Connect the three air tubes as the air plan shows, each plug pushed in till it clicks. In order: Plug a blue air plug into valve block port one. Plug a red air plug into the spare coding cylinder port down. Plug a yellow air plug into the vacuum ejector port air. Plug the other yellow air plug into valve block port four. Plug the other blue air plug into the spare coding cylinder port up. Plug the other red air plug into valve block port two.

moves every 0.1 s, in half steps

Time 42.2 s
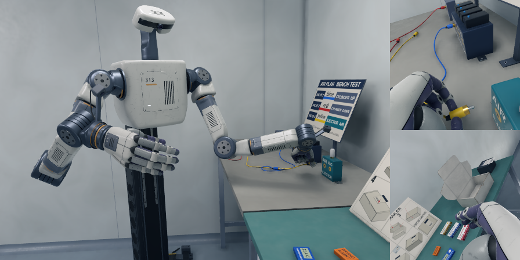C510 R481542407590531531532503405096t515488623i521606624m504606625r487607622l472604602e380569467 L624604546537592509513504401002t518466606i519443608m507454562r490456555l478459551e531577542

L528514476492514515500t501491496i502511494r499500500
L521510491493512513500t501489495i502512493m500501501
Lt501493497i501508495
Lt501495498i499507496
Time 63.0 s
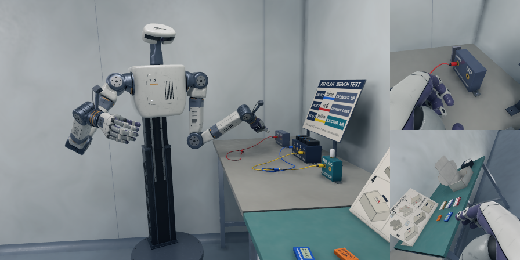C510 R447542488594531512512503401096t515488623i521606624m504606625r487607622l472604602e360569568 L605583650569572492488501401016t517475606i517431608m506456574r490460566l478461560e498589646

hold
L498502491499502504500e505500503
L496504474501502506500e513500507
L495508453502504509500e523502516
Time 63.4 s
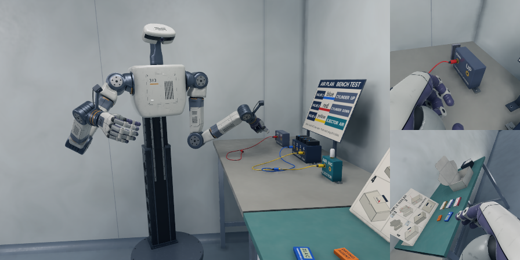C510 R446541488594531512512503401096t515488623i521606624m504606625r487607622l472604602e360569568 L605584647567574492487501401016t517475606i517431608m506456574r490460566l478461560e499589647

L490512436502504509500e531502524
L487516417502504509500e539500519
L482520401502504509500e531498489
L481524391502504511500e519498455
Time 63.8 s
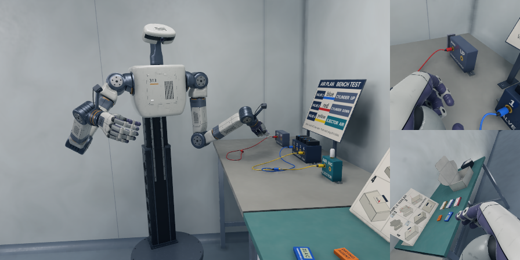C510 R446541489594531512512503401096t515488623i521606624m504606625r487607622l472604602e360569568 L602587633563577492485501401016t517475606i517431608m506456574r490460566l478461560e506590649

L480526384500504510500e513496437
L481526382500504508500e524496450
L482528385500504508500e526494451
L482530387502504509500e518490441
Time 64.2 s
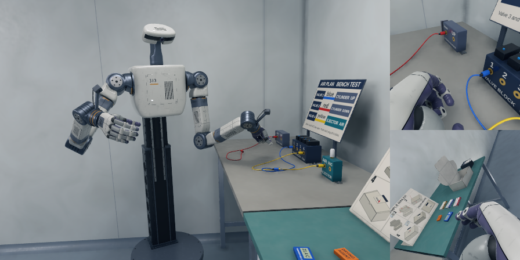C510 R446542488594531512512503401096t515488623i521606624m504606625r487607622l472604602e360569568 L598593607557582491482501402016t517475606i517431608m506456574r490460566l478461560e510589639

L482532387502504511500e512486431
L480536386500504510500e515484436
L481538389500504510500e517482438
L483538399500504508500e517482444
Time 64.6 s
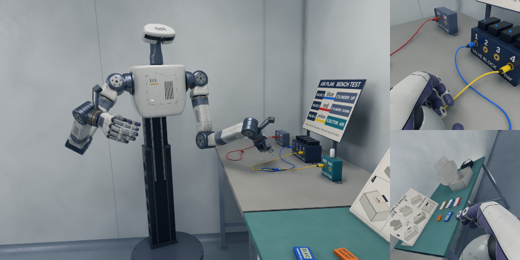C510 R446542488594531512512503401096t515488623i521606624m504606625r487607622l472604602e360569568 L594600584551585490480501402016t517475606i517431608m506456574r490460566l478461560e513586625

L486538412500504508500e512480447
L489538432500504510500e510482459
L492536449500504510500e513486472
L495530468502504511500e514492485
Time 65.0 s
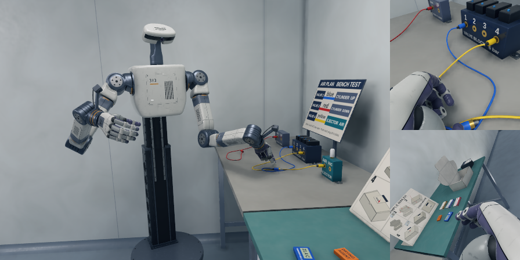C510 R446542488594531512512503401096t515488623i521606624m504606625r487607622l472604602e360569568 L591608571546588490478500402016t517475606i517431608m506456574r490460566l478461560e515582617

L498524483502504509500
L499514494
L500506500500502502500
hold
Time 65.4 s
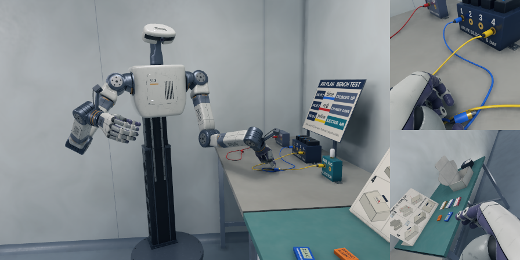C510 R446542488594531512512503401096t515488623i521606624m504606625r487607622l472604602e360569568 L591610570543590490476500403016t517475606i517431608m506456574r490460566l478461560e516582616

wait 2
L500500500
hold
L500500498
L501500496
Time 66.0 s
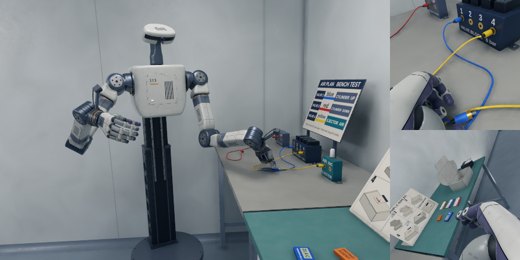C510 R446541488594531512512503401096t515488623i521606624m504606625r487607622l472604602e360569568 L591610570543590490476500403016t517475606i517431608m506456574r490460566l478461560e516582616

hold
hold
hold
L503512503500498500500
L509524506500496500500
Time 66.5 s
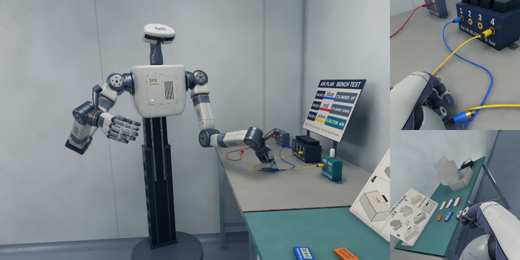C510 R446541488594531512512503401096t515488623i521606624m504606625r487607622l472604602e360569568 L592611570543590490477500403016t517475606i517431608m506456574r490460566l478461560e517581615

L507530506
L503528503
L500518500
hold
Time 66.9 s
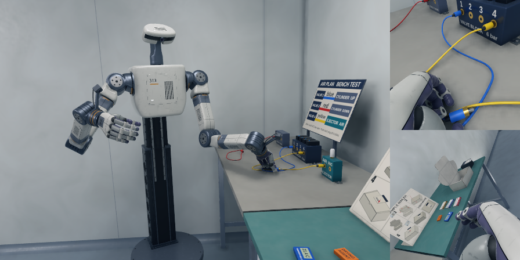C510 R446541488594531512512503401096t515488623i521606624m504606625r487607622l472604602e360569568 L592616570543590490478500402016t517474606i517431608m506456574r490460566l478461560e517581616

L500506500500500502500
hold
Lt499501501
Lt500496501i501505500
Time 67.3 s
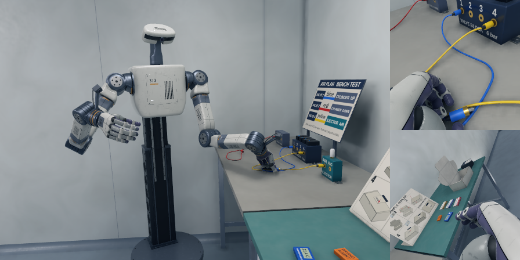C510 R446541488594531512512503401096t515488623i521606624m504606625r487607622l472604602e360569568 L592616570543590490478499402015t518474606i517431608m506456574r490460566l478461560e517581615

L502502500
Li501505500
L503504503t499502500i500505500
L503506503502500500500t499503500i500505500
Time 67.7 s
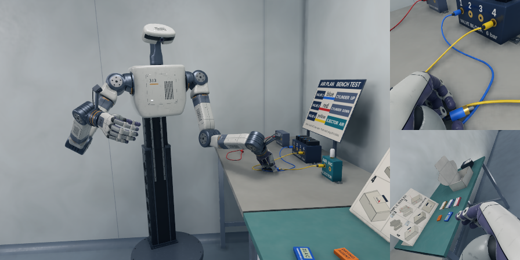C510 R446542488594531512512503401096t515488623i521606624m504606625r487607622l472604602e360569568 L592616570542590490478499402010t518472606i518438608m506456574r490460566l478461560e517581615

Li500505500
Li501505500
Li501505500
Li501505500
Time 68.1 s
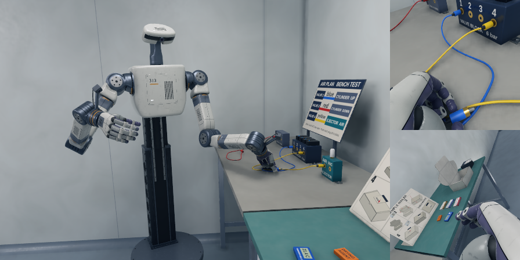C510 R446541488594531512512503401096t515488623i521606624m504606625r487607622l472604602e360569568 L593616570542590490478500402008t518473605i519443608m506456574r490460566l478461560e517581615

Li500505499
Li500505499
Li500505499
L500500500500500498500i501505499
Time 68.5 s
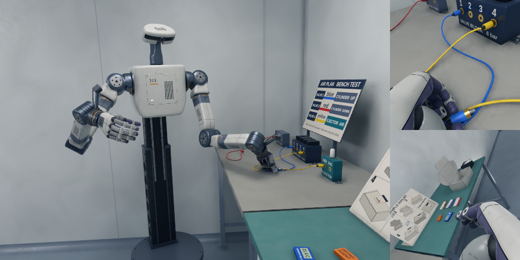C510 R446541489594531512512503401096t515488623i521606624m504606625r487607622l472604602e360569568 L593616570542590490478500402007t518474605i519447609m506456574r490460566l478461560e517581615

L500492500501498496500i501505498
L501478506499498494500t500499501i501503498
L502460519498498489500t500492498i501508494m500500498r500500498l501499498
L505450540499496487500t501486495i503513490m500500497r500500497l501500497
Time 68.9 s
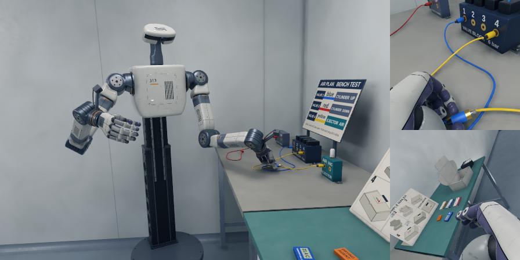C510 R447542488594531512512503401096t515488623i521606624m504606625r487607622l472604602e360569568 L593611573547588490479500402005t518471606i519447609m506456573r490460565l479461559e516582617

L509446566499496485500t501484494i504516488m500500497
L515452586499496487500t501486494i504517488m500500497r500500497l501500497
L517462601499496487500t501487493m500500497r500500497e500522578
L520472607499494487500i504518487m500500497l501499498e499520582
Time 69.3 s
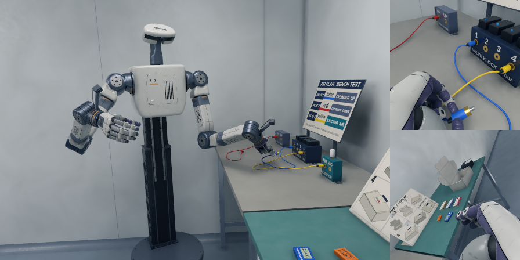C510 R446541488594531512512503401096t515488623i521606624m504606625r487607622l472604602e360569568 L596601590555583491482501402002t519468607i519447610m506456569r490460561l479461555e515586628

L521478610499494487500m500500497r500500497l500500498e497516583
L519484609498494489500e491512580
L521488612498492489500t500488492m500500497r500499497l500500498e489508580
L521492612498490491500e488506575
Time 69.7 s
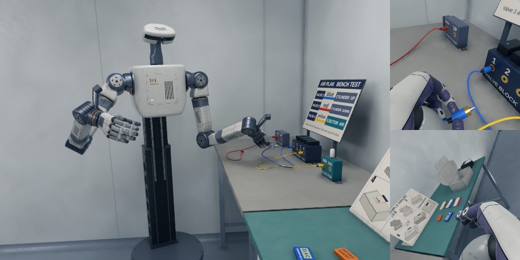C510 R446541488594531512512503401096t515488623i521606624m504606625r487607622l472604602e360569568 L601598613562578492487501401002t519468607i519446610m506456566r490459559l479460553e514589645

L523494612497488495500m500500497r500499498l500499498e493502566
L525496611498490501500e498498559
L527498611498490508500m500499498r499499498l500499499e504496554
L528500609500492510500e506494551
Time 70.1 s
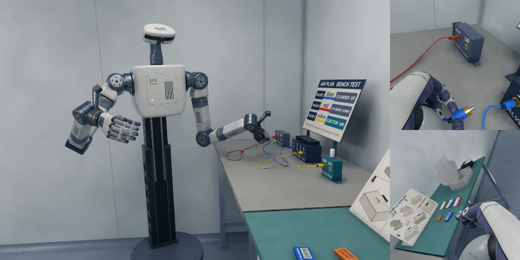C510 R446541488594531512512503401096t515488623i521606624m504606625r487607622l472604602e360569568 L606597635560580495494499400002t519468607i519446610m506456563r490458557l479459551e513589658

L529502612501494513500e508492551
L529504612501494513500r500499499l500499500e510490552
L529506610501494513500e513488550
L531508610501494513500e518486547
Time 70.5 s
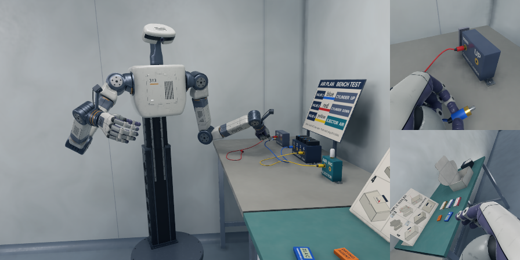C510 R446541488594531512512503401096t515488623i521606624m504606625r487607622l472604602e360569568 L610598655554584497497499400002t519468607i519446610m506455563r490458556l478458551e515587668

L536510609501496513500e520486546
L537512605501496513500e523484542
L537516597501496513500e526484537
L536516583501496513500e530484528
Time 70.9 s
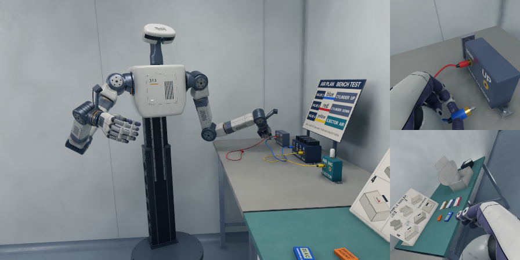C510 R446541488594531512512503401096t515488623i521606624m504606625r487607622l472604602e360569568 L618602678546589499501499400002t519468607i519446610m506455563r490457556l478458551e520584676

L536516566501496513500e536484521
L534514547503496513500
L528514527503496513500
L520510513502498511500
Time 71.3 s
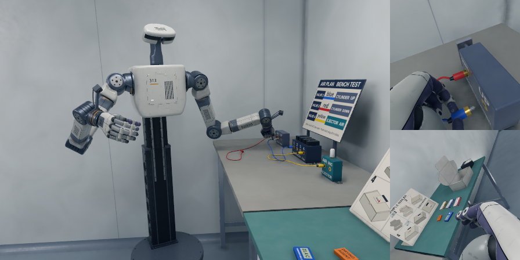C510 R446541488594531512512503401096t515488623i521606624m504606625r487607622l472604602e360569568 L624605687537593501503500400002t519468607i519446610m506455563r490457556l478458551e527581679

L509504504
hold
hold
L500500500
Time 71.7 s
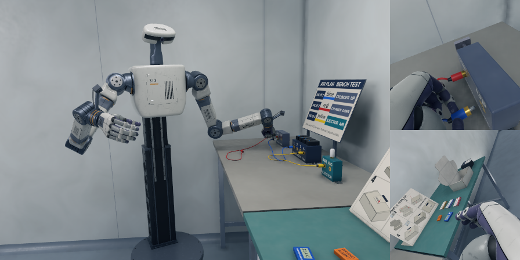C510 R446542488594531512512503401096t515488623i521606624m504606625r487607622l472604602e360569568 L625605687536593501503500400002t519468607i519446610m506455563r490457556l478458551e529580679

L500500500500500502500
L504500499500504510500
L511498498500508518500
L515498499500506516500
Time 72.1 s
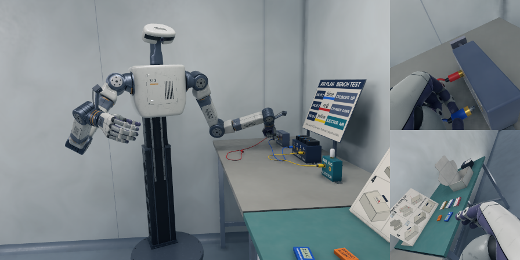C510 R446542488594531512512503401096t515488623i521606624m504606625r487607622l472604602e360569568 L626605687529596500500500400002t519468607i519446610m506455563r490457556l478458551e532579679

L516498500
L513500499
L511500498
hold
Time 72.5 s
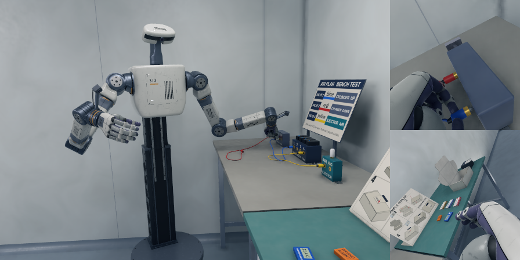C510 R446542488594531512512503401096t515488623i521606624m504606625r487607622l472604602e360569568 L628605687527596500500500400002t518468607i519446610m506455563r490457556l478458551e535578678

L506500499
hold
hold
hold
L509500498t501485490i505521484
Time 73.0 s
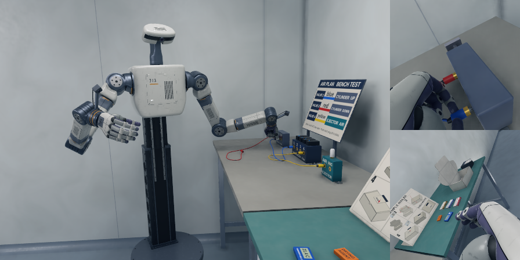C510 R446541488594531512512503401096t515488623i521606624m504606625r487607622l472604602e360569568 L628605687527596500500500400002t518468607i519446610m506455563r490457556l478458551e535578678

L513500497t502482488i506523481
L519500496i506524480
L522500495
L524498495
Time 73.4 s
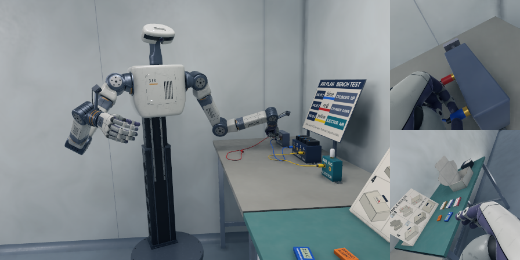C510 R446541488594531512512503401096t515488623i521606624m504606625r487607622l472604602e360569568 L629605686527596500500500400002t518467607i519446610m506455563r490457556l478458551e537577678

L526498494
L524500495
hold
L511500498
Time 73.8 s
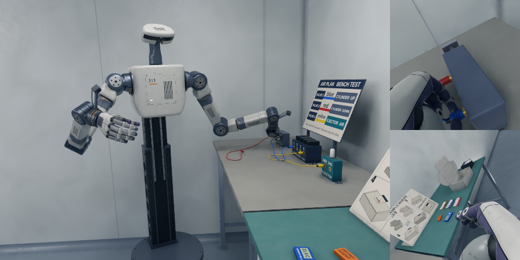C510 R446541489594531512512503401096t515488623i521606624m504606625r487607622l472604602e360569568 L630605687527596500500500400002t517467607i518446610m506455563r490457556l478458551e538577677

L500502502
L498502501500502500500
hold
hold
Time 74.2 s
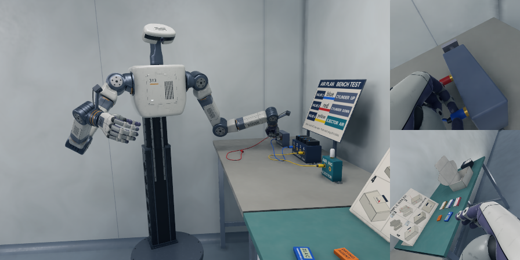C510 R446542488594531512512503401096t515488623i521606624m504606625r487607622l472604602e360569568 L630605687527596500499500400002t518467607i519446610m506455563r490457556l478458551e537577678

Lt501485492i504519486
L504500499t500495497i501507496
Lt500501500i500499500
Lt501504500i500497500
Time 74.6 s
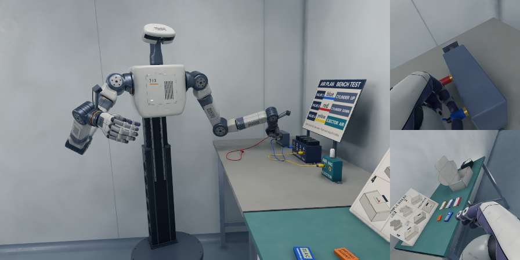C510 R446542488594531512512503401096t515488623i521606624m504606625r487607622l472604602e360569568 L630605687527596500499500400004t518468608i518444611m506455563r490457556l478458551e537577678

Lt501506500i500496499
Lt499512498i498484497m500501505r500500503l501502502
Lt498509499i498486497m500501506r500501504l501502505
Lt499502499i499491498m500500507r500502507l500501504
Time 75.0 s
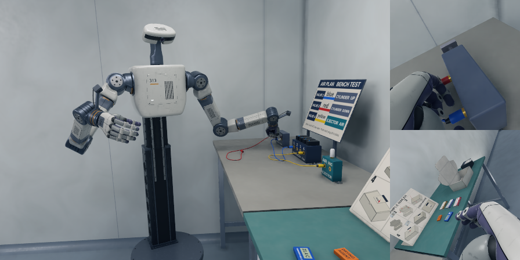C510 R447541488594531512512503401096t515488623i521606624m504606625r487607622l472604602e360569568 L630605687527596500499500400020t517478606i517431608m506456567r490458558l479460553e537577678

L498492500t500497500i500499500m500500506r500501504l500501503
L494482501502498499500t500496500i500502500m500500505r500500504l500500502
L484472496505492495500r500500502e495500505
L470466489508484492500m500500502r500500502l500500502e489506502
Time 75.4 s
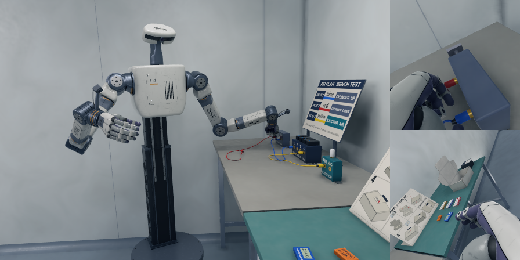C510 R447541488594531512512503401096t515488623i521606624m504606625r487607622l472604602e360569568 L628601686529596503503502400017t517475606i517431608m506456573r490459564l478460557e537577678

L457466482513476487500r500500502e483512492
L448472477514470485500r500500502l500500502e476520472
L446482475514468483500e472526452
L445488473512466482500r500501501l501500501e469530439
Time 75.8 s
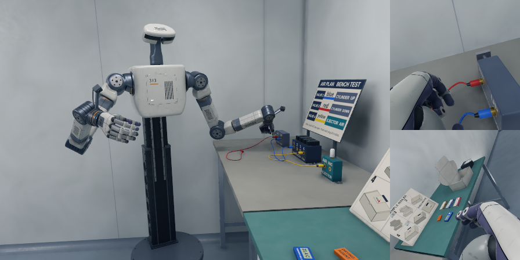C510 R446541488594531512512503401096t515488623i521606624m504606625r487607622l472604602e360569568 L618595683537591519523510403016t517475606i517431608m506456574r490459566l478461559e532581674

L443492472512466484500e467528431
L445494473510466484500e468524427
L445498473508464483500e469520425
L445502473506464485500e466518418
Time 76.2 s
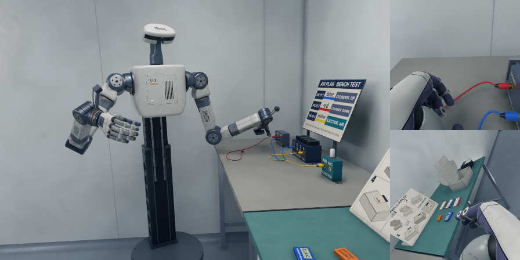C510 R446542488594531512512503401096t515488623i521606624m504606625r487607622l472604602e360569568 L607594678541585534547512413016t517475606i517431608m506456574r490460566l479461559e526586659

L445504471506464485500e468512410
L447506471503464486500e468508408
L445506473501462486500e471502407
L445508473499462487500e474496410
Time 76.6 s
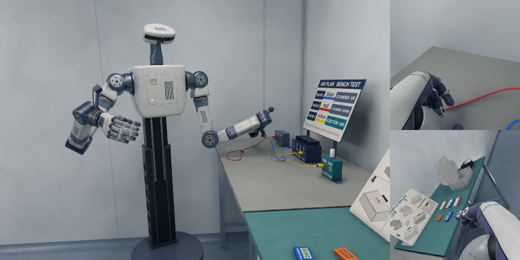C510 R446542488594531512512503401096t515488623i521606624m504606625r487607622l472604602e360569568 L596595672539580545569507428016t517475606i517431608m506456574r490460566l479461559e519588641

L447510473496462489500e477488414
L449512473496462491500e481484415
L451512474494462492500e487480417
L449514473491462494500e490476420
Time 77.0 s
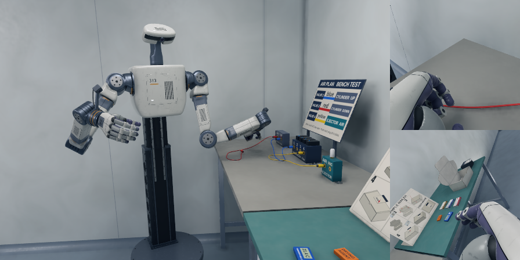C510 R446542488594531512512503401096t515488623i521606624m504606625r487607622l472604602e360569568 L585597667532580551585500448016t517475606i517431608m506456574r490460566l479461559e515585624

L450516476491462496500e494470422
L452520476490462500500e499468428
L454524477487462501500e505466433
L454528477487462503500e510466439
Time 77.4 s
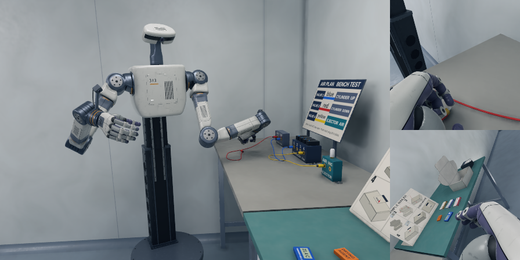C510 R446541488594531512512503401096t515488623i521606624m504606625r487607622l472604602e360569568 L575601662519584551596496472016t517475606i517431608m506456574r490460566l479461559e514579610

L459532480486462505500e516466448
L467540484486464507500e527468455
L478538489486468507500e535468463
L489532495488474507500e542470471
